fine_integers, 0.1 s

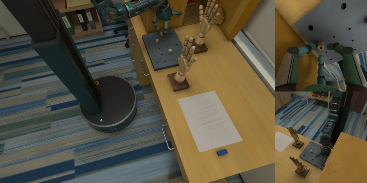R 490 101 826, 0 0 -100, -86 -51 0, 38, tips 0 -28 153, 24 14 153, -24 14 153. Base. Camera 163 -687 1512, 8 48 -87, 97 -23 -3
48987,10121,82622,-27291,15549,76,3820,0,-2762,15266,2374,1370,15269,-2353,1359,15279,0,0,0

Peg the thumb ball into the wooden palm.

48980,10112,82507,-27280,15550,61,3432,0,-2462,15266,2074,1170,15269,-2053,1159,15279,0,0,2
